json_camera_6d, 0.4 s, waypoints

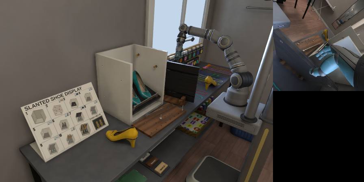R 318 -245 1455, 6 83 55, -53 50 -69, 43, tips 12 11 105, 20 67 105, 6 67 106. Base. Camera 773, 2 -89 -45
{"arm": {"position": [0.318, -0.245, 1.455], "rotation": [0.846, 0.248, -0.472, -0.529, 0.496, -0.688], "gripper": 0.043, "thumb": [0.012, 0.011, 0.105], "index": [0.020, 0.067, 0.105], "middle": [0.006, 0.067, 0.106]}, "base": [0.000, 0.000, 0.000]}

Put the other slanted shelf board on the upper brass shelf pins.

{"arm": {"position": [0.315, -0.165, 1.496], "rotation": [0.842, 0.257, -0.475, -0.537, 0.492, -0.685], "gripper": 0.044, "thumb": [0.012, 0.011, 0.105], "index": [0.020, 0.068, 0.106], "middle": [0.006, 0.067, 0.106]}, "base": [0.000, 0.000, 0.000]}
